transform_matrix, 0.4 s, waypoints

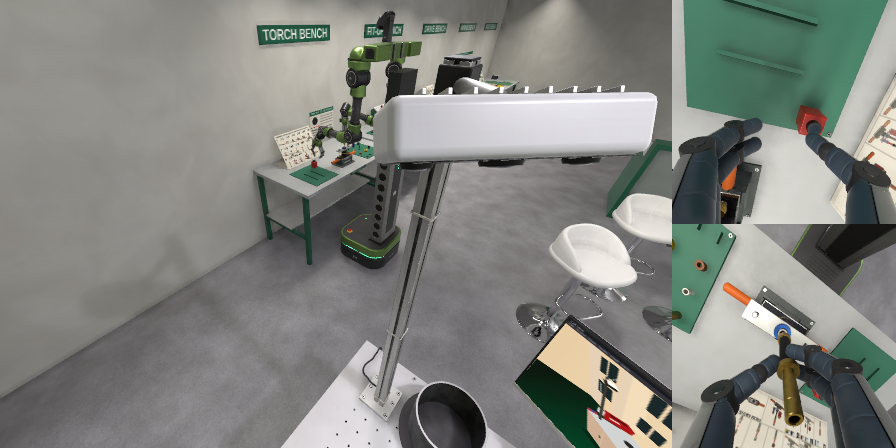R 431 -104 1047, -3 4 -100, -64 77 5, 5, tips 0 -11 144, 12 11 146, -12 11 146. L 508 163 913, -1 -1 -100, 99 14 -1, 47, tips 0 32 146, 12 -32 146, -12 -31 146. Base. Camera -1060 1830 1866, 51 -63 -59, -77 -64 1
right matrix: -0.770 -0.637 -0.034 0.431 -0.638 0.769 0.039 -0.104 0.001 0.052 -0.999 1.047; gripper: 0.005; thumb: 0.000 -0.011 0.144; index: 0.012 0.011 0.146; middle: -0.012 0.011 0.146
left matrix: -0.137 0.990 -0.005 0.508 0.990 0.137 -0.006 0.163 -0.005 -0.006 -1.000 0.913; gripper: 0.047; thumb: 0.000 0.032 0.146; index: 0.012 -0.032 0.146; middle: -0.012 -0.031 0.146
base: 0.000 0.000 0.000

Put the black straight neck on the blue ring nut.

right matrix: -0.770 -0.637 -0.035 0.430 -0.638 0.769 0.036 -0.105 0.004 0.050 -0.999 1.040; gripper: 0.000; thumb: 0.000 0.001 0.139; index: 0.012 0.000 0.141; middle: -0.012 -0.002 0.140
left matrix: -0.137 0.990 -0.005 0.508 0.991 0.137 -0.005 0.163 -0.004 -0.006 -1.000 0.913; thumb: 0.000 0.032 0.145; index: 0.012 -0.031 0.146
